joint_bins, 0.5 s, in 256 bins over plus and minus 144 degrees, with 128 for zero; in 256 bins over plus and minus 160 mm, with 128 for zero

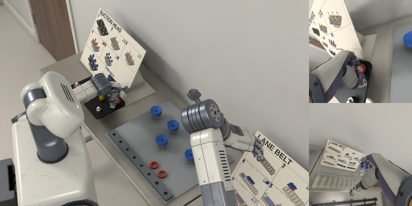R joints 100 34 -58 110 -106 112 -113, 500 -117 519, 0 0 -100, 100 0 0, 96, tips 15 -12 123, 21 106 124, 4 106 125, -13 107 122, -28 104 102. L joints -30 38 37 103 22 -67 45, 313 645 58, 0 0 -100, -50 -87 0, 17, tips 17 -24 107, 17 -68 108, 6 -45 63, -10 -43 56, -22 -42 51. Torso joints 841. Base. Camera 122 -775 1445, 18 69 -70, 96 -28 -3

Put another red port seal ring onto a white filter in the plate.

128 128 128 128 128 128 128 255 128 128 128 128 128 128 128 128 128 128 128 128 128 128 128 128 128 127 127 128 129 128 6 128 128 128 128 128 128 128 128 128 128 128 128 128 128 128 128 128 128 128
